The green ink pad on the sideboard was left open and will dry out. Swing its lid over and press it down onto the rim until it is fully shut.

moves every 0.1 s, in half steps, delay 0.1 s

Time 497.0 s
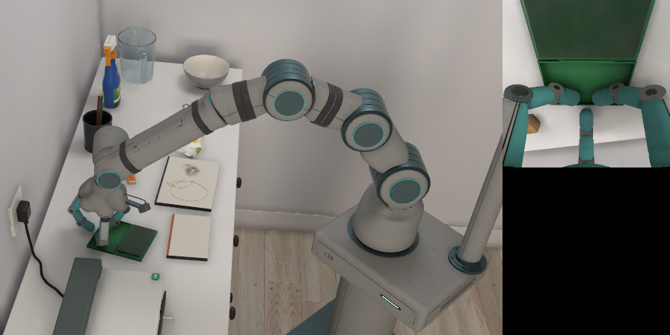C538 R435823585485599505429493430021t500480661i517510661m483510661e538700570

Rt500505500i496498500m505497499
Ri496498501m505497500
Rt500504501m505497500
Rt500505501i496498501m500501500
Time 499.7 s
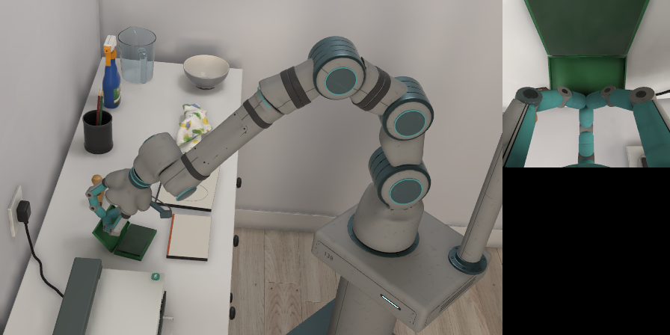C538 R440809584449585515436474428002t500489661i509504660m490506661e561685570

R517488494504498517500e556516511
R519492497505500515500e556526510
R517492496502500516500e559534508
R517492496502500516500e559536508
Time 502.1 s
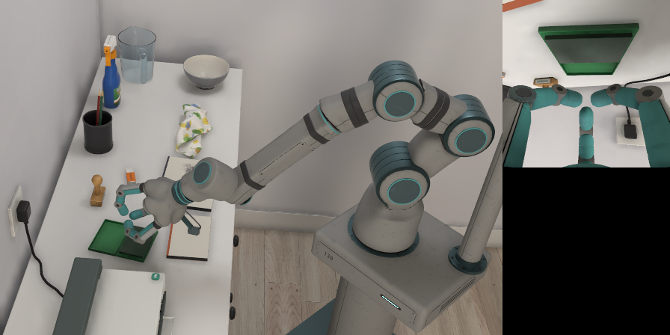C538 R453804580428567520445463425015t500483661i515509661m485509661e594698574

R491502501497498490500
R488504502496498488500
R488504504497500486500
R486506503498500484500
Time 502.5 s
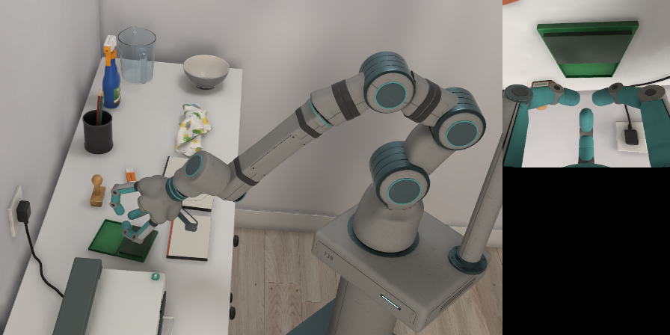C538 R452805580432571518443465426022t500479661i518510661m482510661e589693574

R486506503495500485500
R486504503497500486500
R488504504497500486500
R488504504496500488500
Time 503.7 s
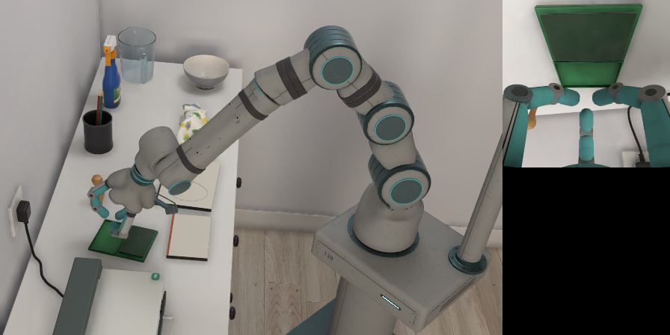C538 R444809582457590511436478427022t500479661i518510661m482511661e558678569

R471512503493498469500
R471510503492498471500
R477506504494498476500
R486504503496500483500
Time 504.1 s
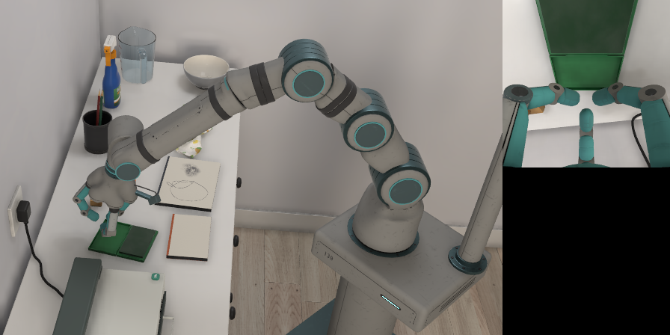C538 R438812582479598505433489426022t500479661i518510661m482511661e546687569

R493502501497500492500
hold
hold
R499502502
R497512501
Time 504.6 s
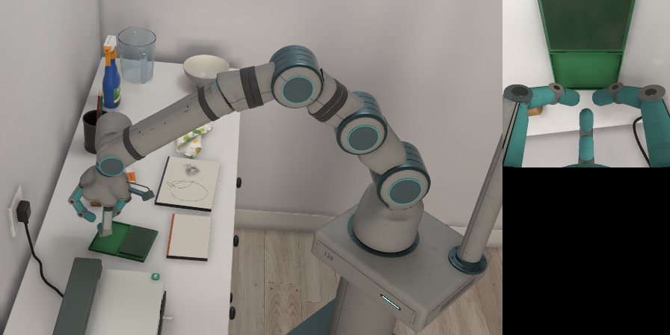C538 R437812583484599503433492426022t500479661i518510661m482511661e541691570

R497524503
R495528502
R496528500
R498526499
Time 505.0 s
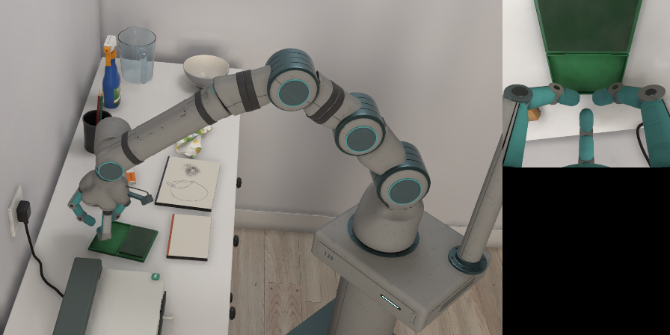C538 R436817583485599503433492426022t500479661i518510661m482511661e539694570

R500524500
R500520500
R500514500
hold
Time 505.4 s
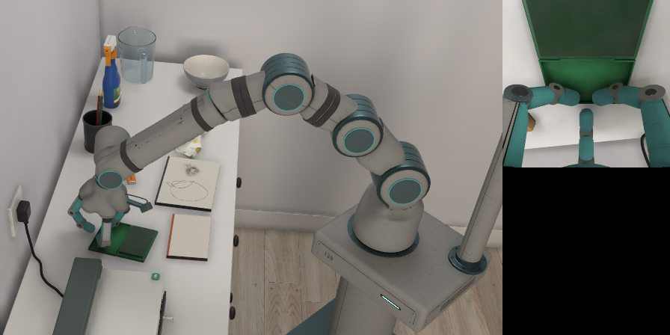C538 R436822583485599503433492426022t500479661i518510661m482511661e537696570

Ri501501500
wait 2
R502502501t500504501i497498501m504497500
hold
Rt500504501i496498501m504497500
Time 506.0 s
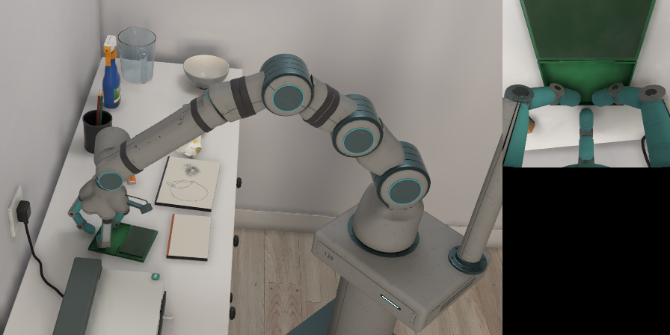C538 R436823583484599503433492426019t500481661i517510660m484509661e537697570

Rt500505500i496498500m505498500
Rt500505500i496497500m505498500
Rt500505500i496497500m505498500
Rt500505500i496497500m500500499
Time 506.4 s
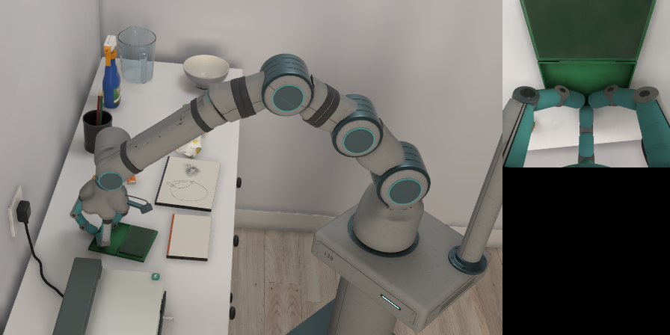C538 R436823583484599503433492426008t500487661i512507660m488507661e537697570

Rt500505500i496498500
Rt500505500i496498500
Rt500500499i500500499m501499500
Rt500501498i498498497m504497498
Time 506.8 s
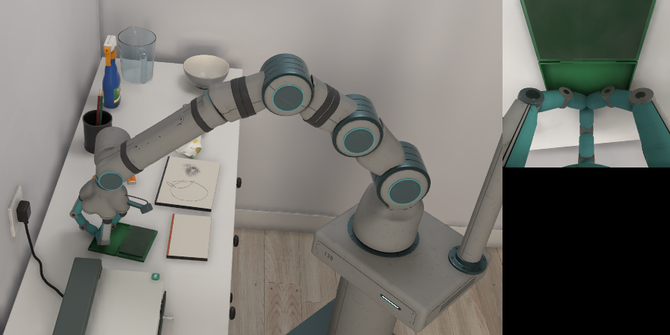C538 R436823583484599503433492426002t500491661i509505660m488507661e537697570

hold
Ri497498498
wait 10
Ri498499499
Rm503498499
hold
R500498500502500501500t500501499m502499499
R500490500501500507500
R500480500503500514500
R504472500506500522500
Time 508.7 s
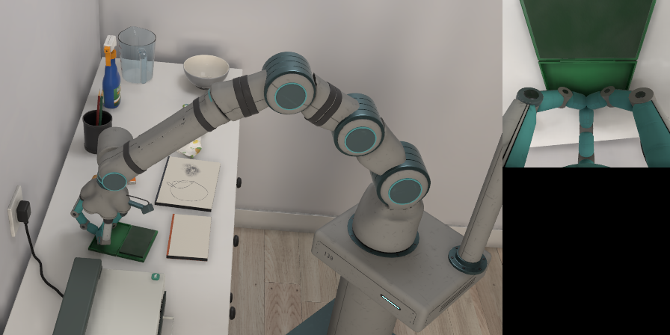C538 R436822583482598504433491426002t500491661i509505660m489506661e538695570

R507468499507500526500m502499499
R512466498508500529500e547446495
R512470498508500529500
R512480498504500521500
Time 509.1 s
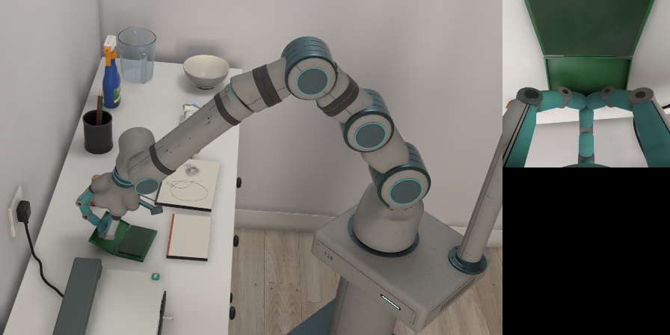C538 R437815583462592509436481426002t500490661i509505661m489506661e547685569

R508486497501500513500
R508492497503500510500
R504490501503500510500
R500488504503500510500
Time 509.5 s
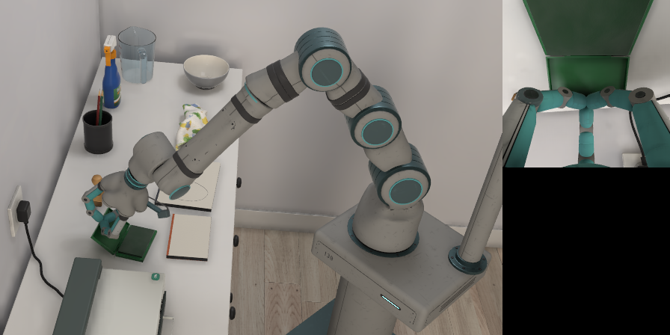C538 R438812583453587511438476425002t500490661i509505661m489506661e553680569

R504490501503500510500
R509494493501500509500
R509492495501500509500e523496518
R507490499500498511500e524498520
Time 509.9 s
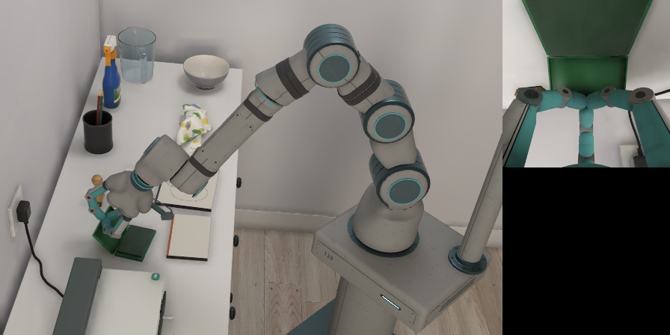C538 R439810582448584513439474425002t500490661i509505661m489506661e558679572

R512496496500498511500e529506518
R512494496501500509500
R510492497501500509500
R509492499502498512500
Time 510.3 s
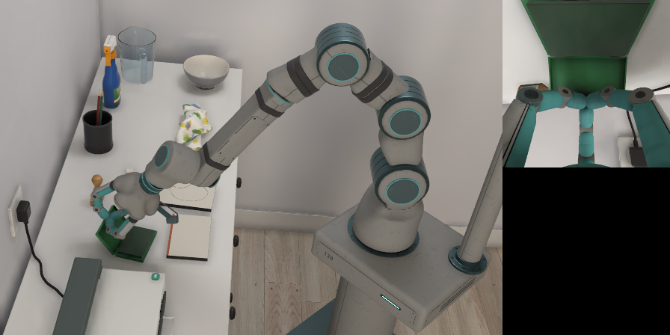C538 R442808582441580514442470424002t500490661i509505661m489506661e563680575

R514492497503498514500e546524508
R517492496502500516500e547524506
R519492497502500516500
R521492496503498519500
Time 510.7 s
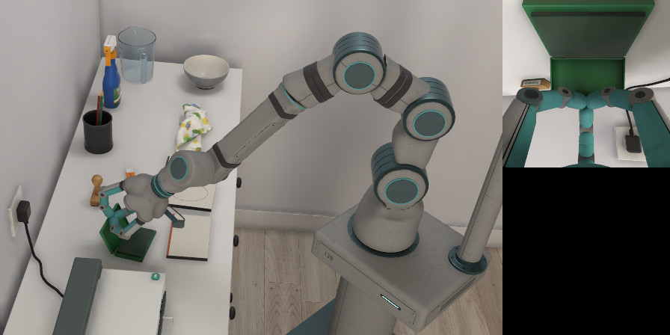C538 R444806581432572516445465424002t500490661i509505661m489506661e573685577

R526494493506498522500e554530500
R526498493506500524500t500502499e544524498
R522498494503500519500e536524497
R515498495502500512500e527518498
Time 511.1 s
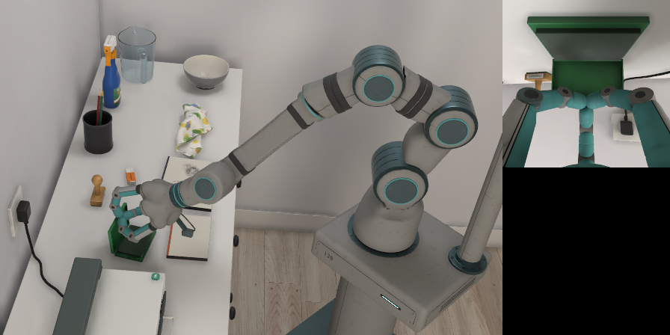C538 R450805580421559518452460422002t500490661i509505661m489506660e584691576

Re511508500
hold
hold
R507498499
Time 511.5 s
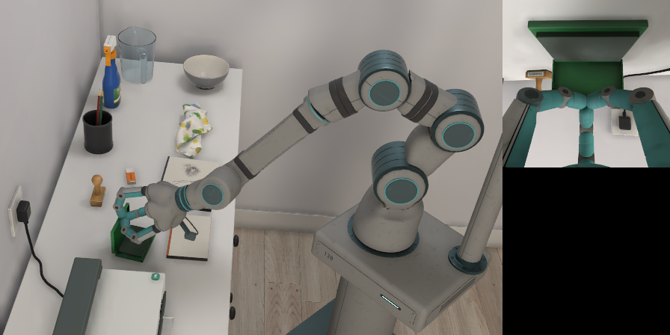C538 R451805580419556519453459422002t500490661i509505661m489506660e587693576

R512494496499500502500t500500499i499500499m500499499
R514496497t500496499i503502499m498501500
R514500497t500493500i506504500m496502501
R512504496t500493500i506504500
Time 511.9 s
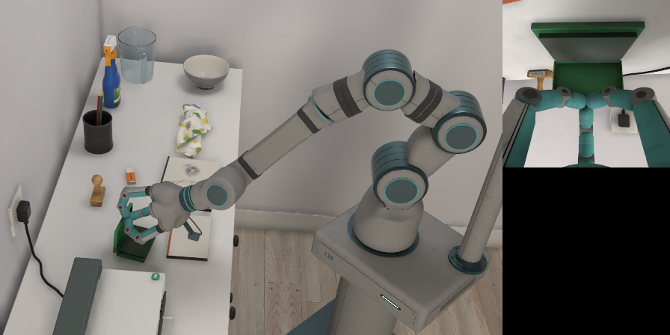C538 R453804579419556518454458422005t500488660i510505660m489507660e590693576

R507504499i505503501
R504502500i503502500
Ri501501500
R500500500i499500500
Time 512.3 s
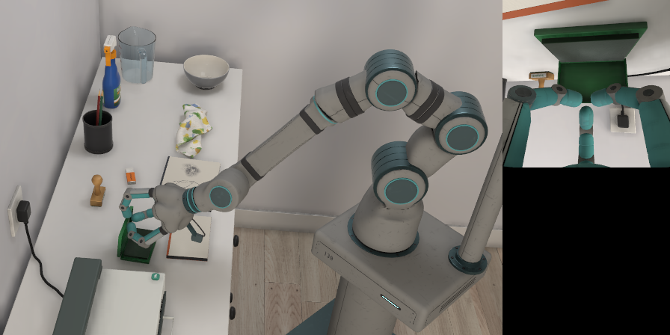C538 R455805579419556518454458422015t500482661i516509661m486508661e591693576

hold
R500500500500500496500t500494500i504502500m494503499
R500500500498500484500t500491500i508504500m491505499
R502500501494500472500t500492500m492505500
R500498500494500472500
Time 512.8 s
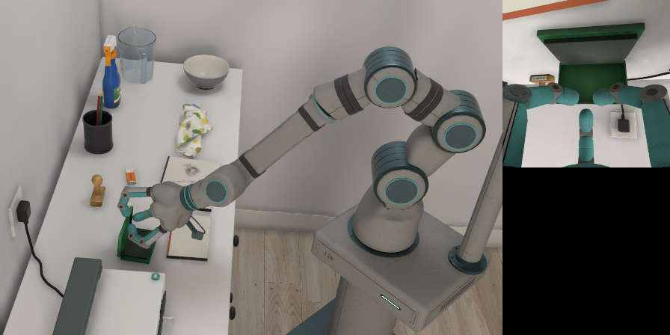C538 R455805579422560518451460422024t500477661i519511661m481510660e590691576

R498498499494500478500
R497498501495500481500
R496498500496500483500
R496500500497500486500e465470495
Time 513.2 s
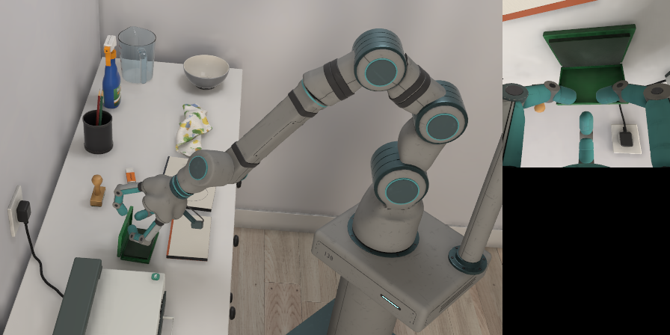C538 R455805579436575514444467424034t500473661i523513661m477514661e583681576

R497500501498500488500
R499500502499500491500
R499500502499500491500
R498502499499502491500
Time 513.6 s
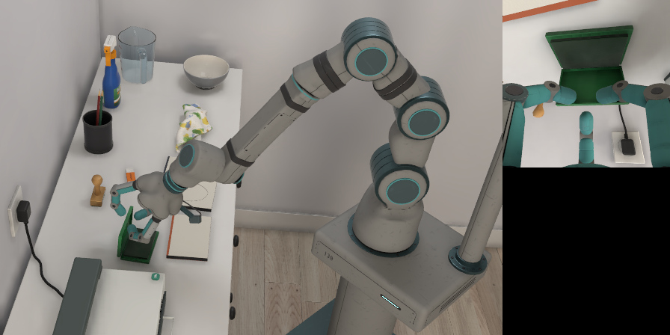C538 R455805579442581512442470424034t500473661i523513661m477514661e576675575

R497500501499502491500
R497498503499500491500
R497500501497500490500
R497500501499502491500
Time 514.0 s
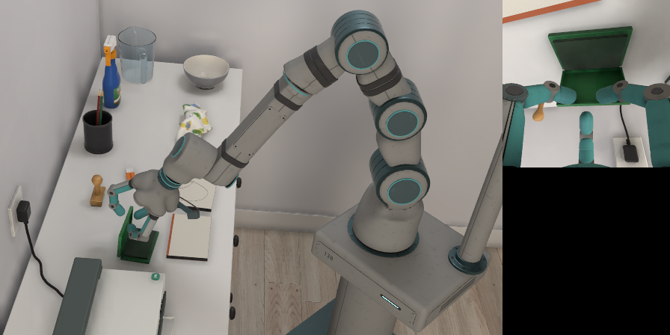C538 R455805579448585511440473425034t500473661i523513661m477514661e570671573

R497498503501502492500
R500500500499500491500
R501502498497500490500
R501502498499500491500
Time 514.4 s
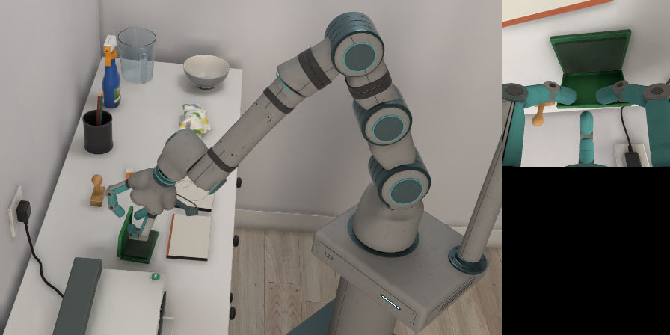C538 R455806579453588510438476425034t500473661i523513661m477514661e567671570

R501502498500500489500
R498500499498502488500
R500502500497502490500
R504502500498500484500
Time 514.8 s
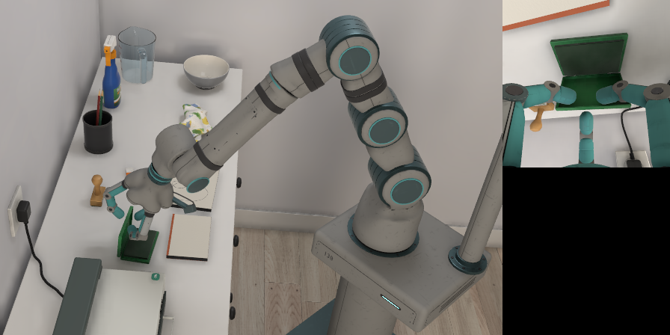C538 R455807579461591509436480426034t500473661i523513661m477514661e565672569

R509502499494500472500
R519498495492500467500
R533494492491500464500
R533496492494500467500
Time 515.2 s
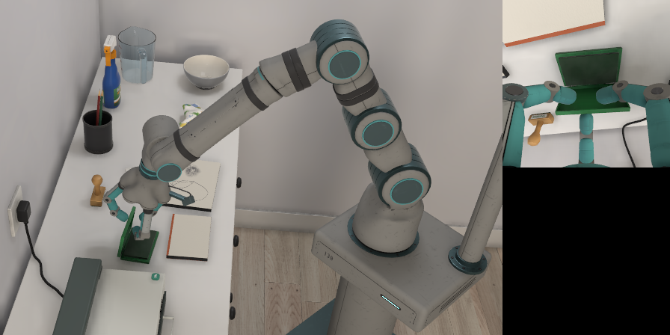C538 R459807578480598504433489426034t500473661i523513661m477514661e560675568

R526502493494500476500
R526510495496500483500
R530512495498500484500
R531516493497500486500
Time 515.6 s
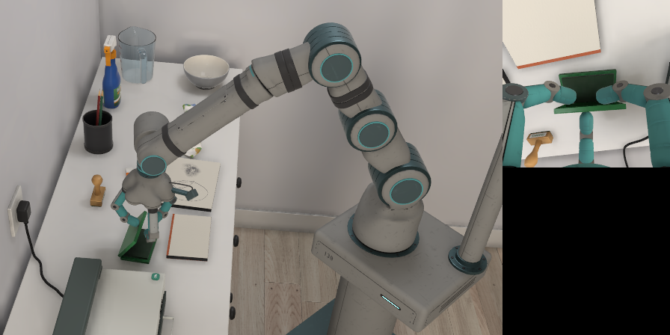C538 R467808576496600501432498426034t500473661i523513661m477514661e557677569

R528522494496500488500
R523526496497500490500
R516528498
R509528499
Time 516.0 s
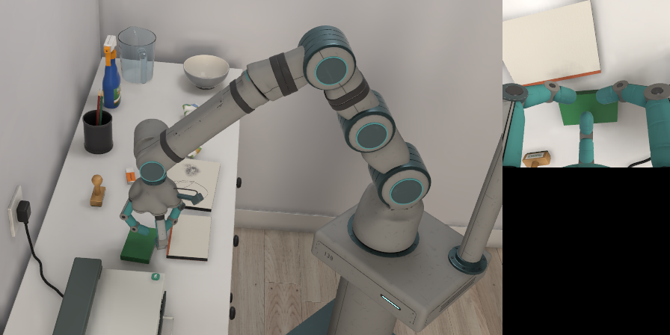C538 R472813575504600499433502426034t500473661i523513661m477514661e555678568

R503526499
R500522500
R500522500
R500516500
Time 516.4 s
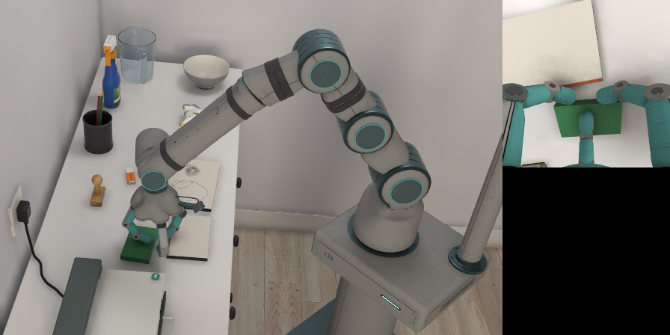C538 R473819575505600499433502426034t500473661i523513661m477514661e552680568

R502508501
hold
Rm498501503
Rm497502503
R504496500t500494501i505503500m491505504
R504478500t500494500m490506504
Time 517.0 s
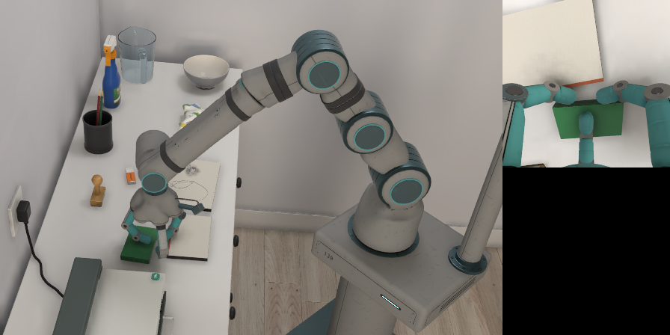C538 R473820575504600499433502426033t500473661i523513661m478513659e552681568

R500452500m490505503
R500428500m498501500
R503414499m502499499
R504408500m503498498
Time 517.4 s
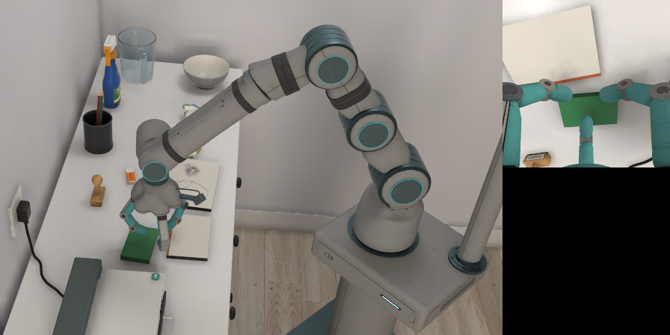C538 R473810575504600499433502426048t500467661i528516661m468518663e557677568

R507414499
R510426497
R510444497
R507464499
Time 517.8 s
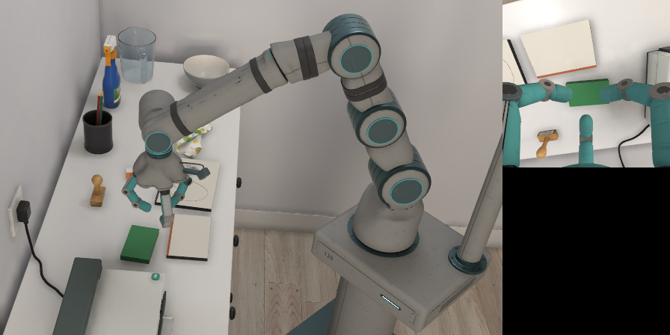C538 R475791574504600499432502426046t500467661i528516661m471516661e567671569

R504482500
hold
R500498500
hold
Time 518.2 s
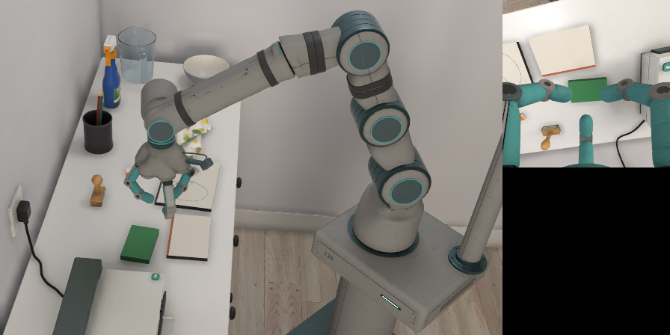C538 R476786574504600499433502426046t500467661i528516661m471516661e570670570

hold
hold
hold
hold
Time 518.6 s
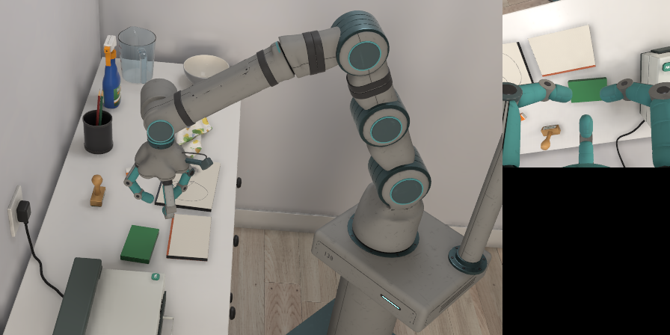C538 R476786574504600499433502426046t500467661i528516661m471516661e569670570

hold
hold
hold
hold
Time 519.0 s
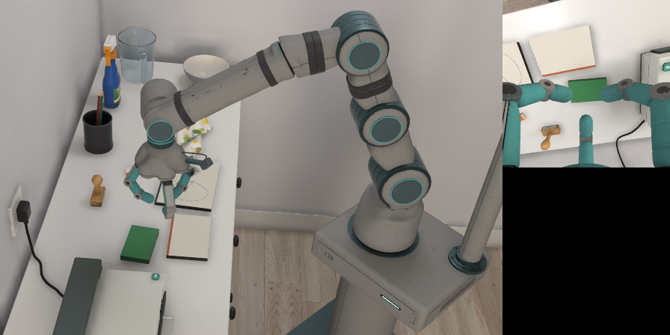C538 R476786574505600499433502426046t500467661i528516661m471516661e569670570

done
